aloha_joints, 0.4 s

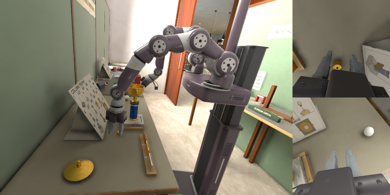R joints 7 18 63 98 -1 -40 0, 459 -233 157, 65 -7 -75, -11 -99 0, 24. L joints 3 60 31 59 -1 29 73, 522 217 51, 0 1 -100, 97 -24 0, 46. Torso joints 830. Base. Camera 389 858 484, -1 -94 -33, -99 -3 11
[0.059, 1.046, 0.548, 1.031, -0.010, 0.510, 1.276, 0.49, 0.116, 0.314, 1.092, 1.711, -0.010, -0.694, 0.001, 0.26, 0.830, 0.000, 0.000, 0.000]

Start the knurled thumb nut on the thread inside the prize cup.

[-0.037, 0.956, 0.588, 1.115, -0.003, 0.481, 1.548, 0.49, 0.115, 0.315, 1.091, 1.709, -0.010, -0.693, 0.001, 0.26, 0.830, 0.000, 0.000, 0.000]
